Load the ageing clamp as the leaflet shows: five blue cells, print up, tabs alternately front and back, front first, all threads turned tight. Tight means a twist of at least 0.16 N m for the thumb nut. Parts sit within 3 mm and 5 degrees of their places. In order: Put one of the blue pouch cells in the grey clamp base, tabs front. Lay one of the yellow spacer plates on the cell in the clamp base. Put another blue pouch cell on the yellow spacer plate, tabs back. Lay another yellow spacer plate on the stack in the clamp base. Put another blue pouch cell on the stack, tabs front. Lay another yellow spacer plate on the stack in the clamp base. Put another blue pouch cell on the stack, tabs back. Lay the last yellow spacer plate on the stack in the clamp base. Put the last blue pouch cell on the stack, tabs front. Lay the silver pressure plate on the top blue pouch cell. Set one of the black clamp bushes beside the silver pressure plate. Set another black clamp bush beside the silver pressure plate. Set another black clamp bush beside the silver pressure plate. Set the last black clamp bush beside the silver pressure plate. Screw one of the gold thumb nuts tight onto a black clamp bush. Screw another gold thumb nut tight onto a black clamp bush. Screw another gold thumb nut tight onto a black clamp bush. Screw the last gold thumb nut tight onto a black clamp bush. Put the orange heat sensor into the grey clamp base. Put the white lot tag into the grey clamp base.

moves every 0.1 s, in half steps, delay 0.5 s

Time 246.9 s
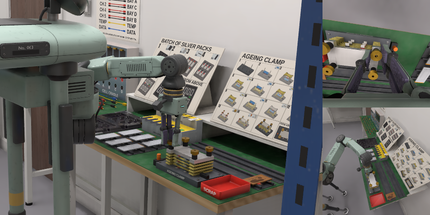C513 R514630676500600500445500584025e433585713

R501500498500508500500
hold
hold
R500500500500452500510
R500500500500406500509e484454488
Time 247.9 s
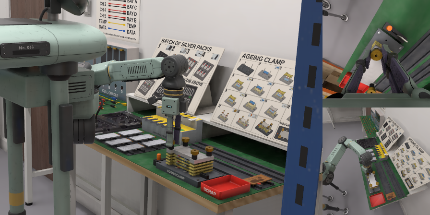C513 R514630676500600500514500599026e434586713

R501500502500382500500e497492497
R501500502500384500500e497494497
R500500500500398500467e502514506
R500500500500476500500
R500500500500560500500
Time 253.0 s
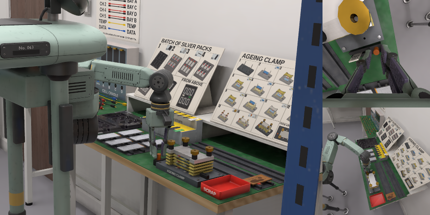C513 R504646690500600500406500467022e416581708

hold
hold
hold
R500500500500500500496
R500500500500500500504
hold
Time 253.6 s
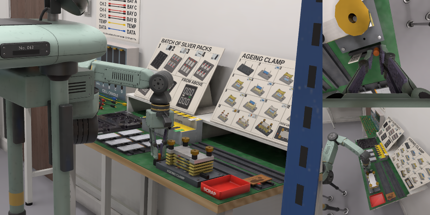C513 R504646690500600500406500467013e416581708

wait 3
R500486500
R500470500
R500456500
R503456497
R528472488
R548494479
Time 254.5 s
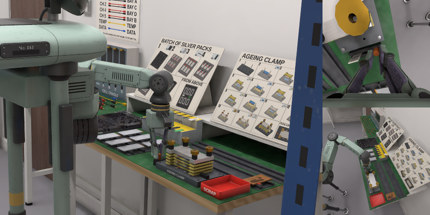C513 R504646690500600500406500467013e416581708

R546514479
R528522488
R511514495
R504506499
hold
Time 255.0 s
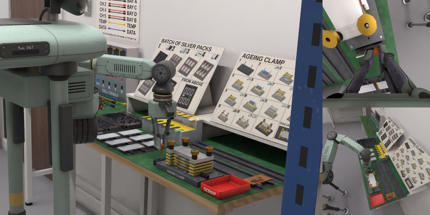C513 R508637689500600500406500467013e417577707

hold
hold
R500504500
R499508498
R499512498
R500512500
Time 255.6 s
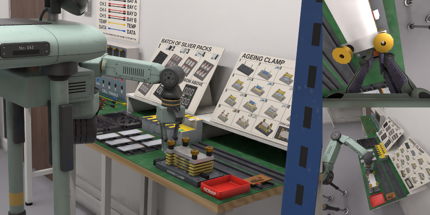C513 R513641686500600500406500467013e426577709

R501510502
R500510500
R500512500
R500512500
R500512500
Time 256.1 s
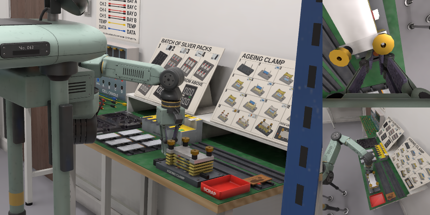C513 R513643686500600500406500467013e426578710

R500510500
hold
R500502500
hold
hold
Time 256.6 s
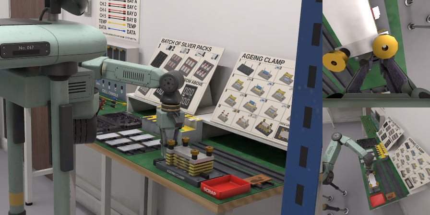C513 R513645686500600500406500467013e426579710

R500500500500500500510
R500500500500500500507
hold
hold
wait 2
R501470502
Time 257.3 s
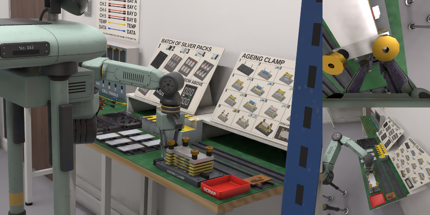C513 R513646686500600500406500467015e426580710

R502438508500498500493
R507424517500494500500
R509432525500484500500e501490498
R510450528500446500500e504494499
R507466527498406501500e504498501
R507476527500384500500e505490496
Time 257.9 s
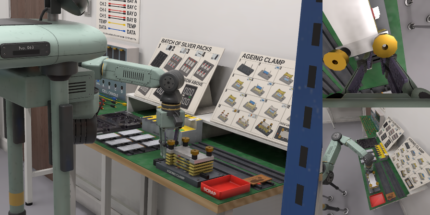C513 R513643687500600500406500467020e426579710

R509486525500382500500e506498500
R508502523500380500500e504500501
R508518521500382500500e504510505
R504528515500380500500e501510504
R503532510500384500500e500502500
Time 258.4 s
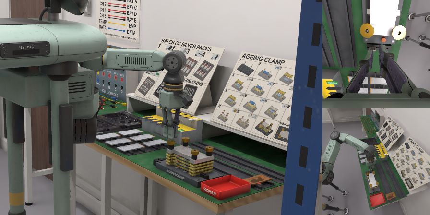C513 R515629693500600500431500427013e426575709

R501534504500410500500e500516506
R501534502500440500500e501526510
R500524500500470500500e500522508
hold
R500498500502498499500
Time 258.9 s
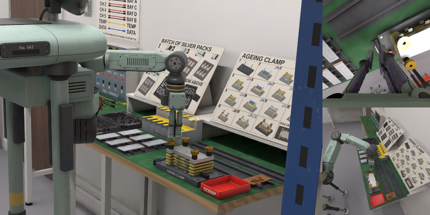C513 R517631698500600500529500404013e427576709

hold
R500500500500500500500
R500504500
R500522500
R500540500
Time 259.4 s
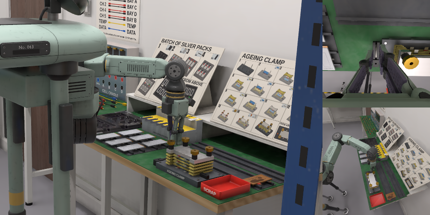C513 R517637698500600500563500422013e427579710

R500540500
R500530500
R500514500
R500506500
hold
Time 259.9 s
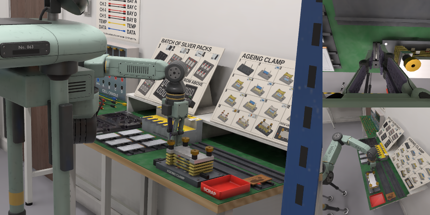C513 R517640698500600500563500422013e427580711

R500500500500500500487
hold
hold
hold
hold
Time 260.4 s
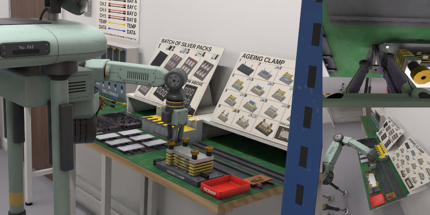C513 R517645698500600500563500422013e427583711

hold
hold
hold
R500484500
R500466500
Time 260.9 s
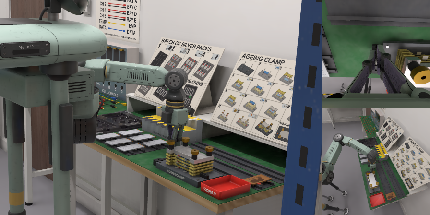C513 R517645698500600500563500422002e427583711

R500446500
R501432498
R508410490
R514396475500504500500
R526402449497526503500
R538416427496554507500
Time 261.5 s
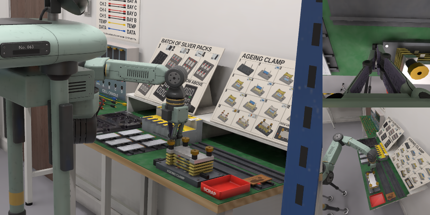C513 R517642698500600500563500422002e427581711

R547430413494580510500
R550442408493598512500
R551452405491608513500
R550462403491610513500
R553476398491610511500
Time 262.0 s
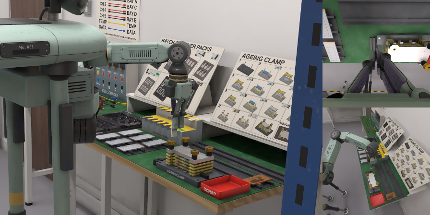C513 R519619693500600499558499418002e431571708

R555492398492604510500
R551526405494582508500e606514465
R544560418495558505500e576508469
R526592451499528502500e539520489
R511608480
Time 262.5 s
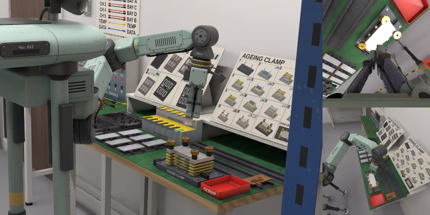C513 R532605670488599498477496403002e460568706

R503610497498500499500
R501598502
R498572501
R498548501
R500524500
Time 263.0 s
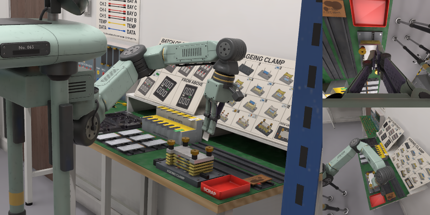C513 R543614648481598504424488437002e484572699

R500510500
hold
hold
hold
R500504500
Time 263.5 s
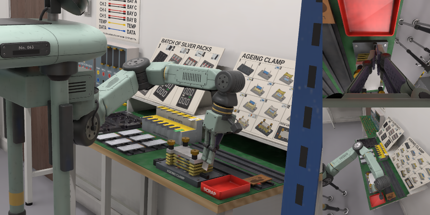C513 R544636648482598503423488437002e485582702

R500508500
R500508500
R502504501
R504502501
R504502501
R502504499499500498500
